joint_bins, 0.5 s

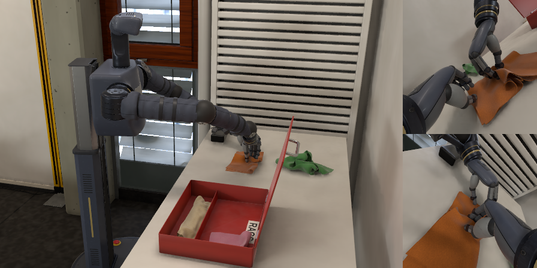R joints 87 0 -123 56 -39 30 129, 588 106 818, 1 3 -100, 20 98 3, 0, tips 16 41 124, 21 56 126, 4 54 125, -13 48 122, -27 50 110. L joints 39 52 -65 91 -19 -2 82, 615 191 825, 48 -35 -81, -69 42 -59, 17, tips 16 -31 125, 21 -63 125, 4 -63 125, -12 -64 121, -28 -66 109. Torso joints 683. Base. Camera 481 -1882 1747, -5 92 -38, 100 6 0

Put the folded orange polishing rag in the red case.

128 128 128 128 128 128 128 0 128 128 128 128 128 128 128 128 128 128 128 128 128 128 128 132 131 124 132 131 126 129 59 128 128 128 128 128 128 128 128 128 128 128 128 128 128 128 128 128 128 128
